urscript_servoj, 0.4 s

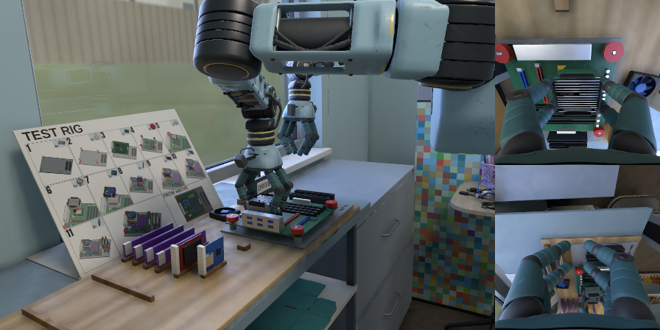R joints 99 47 -103 95 -79 77 47, 506 -189 135, 0 13 -99, -100 2 0, 17, tips 19 -17 131, 19 16 132, -19 17 131, -19 -17 131. L joints 98 26 -113 98 -85 70 69, 454 73 65, -1 0 -100, 100 0 -1, 48, tips 19 32 130, 19 -33 131, -19 -32 131, -19 32 131. Torso joints 678. Base. Camera -5 783 342, 56 -80 -22, -82 -56 -5
servoj([1.7220, 0.8227, -1.8033, 1.6573, -1.3867, 1.3426, 0.8243]) # right
rq_move(216) # right
set_thumb([0.019, -0.017, 0.131]) # right
set_index([0.019, 0.016, 0.132]) # right
set_middle([-0.019, 0.017, 0.131]) # right
set_ring([-0.019, -0.017, 0.131]) # right
servoj([1.7039, 0.4478, -1.9724, 1.7019, -1.4827, 1.2205, 1.2097]) # left
rq_move(144) # left
set_thumb([0.019, 0.032, 0.130]) # left
set_index([0.019, -0.033, 0.131]) # left
set_middle([-0.019, -0.032, 0.131]) # left
set_ring([-0.019, 0.032, 0.131]) # left
set_torso([0.678])
set_base([0.000, 0.000, 0.0000])

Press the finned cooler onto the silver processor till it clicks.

servoj([1.7200, 0.8180, -1.8032, 1.6485, -1.3850, 1.3430, 0.8202]) # right
set_thumb([0.018, -0.016, 0.131]) # right
set_index([0.019, 0.016, 0.131]) # right
set_middle([-0.019, 0.018, 0.131]) # right
servoj([1.6852, 0.4395, -1.9807, 1.6858, -1.4944, 1.2072, 1.2059]) # left
rq_move(178) # left
set_thumb([0.019, -0.008, 0.113]) # left
set_index([0.019, 0.025, 0.092]) # left
set_middle([-0.018, 0.025, 0.091]) # left
set_ring([-0.019, -0.025, 0.093]) # left
set_base([0.000, 0.000, 0.0003])
